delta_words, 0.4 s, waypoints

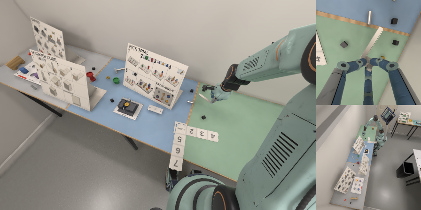R 334 579 395, 6 98 21, 65 -20 74, 10, tips 0 -13 146, 11 6 146, -12 6 146. Base. Head 5 59. Camera 706, 0 86 52, 100 0 0

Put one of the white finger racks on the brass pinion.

R left 125 up 68 away 6 tipaway 14 ccw 6 tipleft 1 close 10t500504498i493496496m507496496 B500500500
